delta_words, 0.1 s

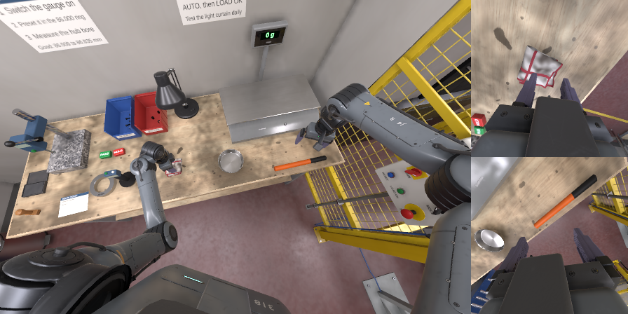R 329 635 311, 0 100 0, 96 0 -28, 94. L -346 816 263, 0 100 0, 40 -1 -92, 50. Base. Camera 902, 0 93 36, 100 0 0

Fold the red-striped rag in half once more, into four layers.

L left 2 down 7 near 4 cw 2 B500500500
